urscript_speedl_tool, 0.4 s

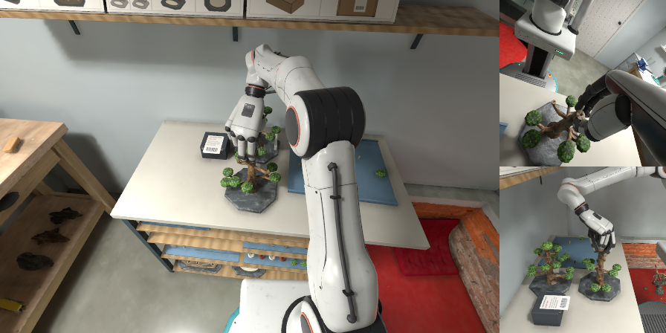R 8 562 542, 1 100 0, -38 0 -93, 17, tips 21 47 177, 34 86 178, 9 84 178, -14 61 80, -31 60 72. Base. Camera 786, 0 76 65, 100 0 0

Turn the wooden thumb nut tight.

speedl(in_tool([0.000, -0.001, -0.021, 0.00, 0.00, 0.00]), a=5)
rq_move(222)
set_thumb([-0.005, -0.025, 0.006])
set_index([0.002, 0.010, 0.002])
set_middle([0.001, 0.014, 0.004])
set_ring([0.000, 0.000, 0.000])
set_little([0.000, 0.000, 0.000])
set_base([0.000, 0.000, 0.000])
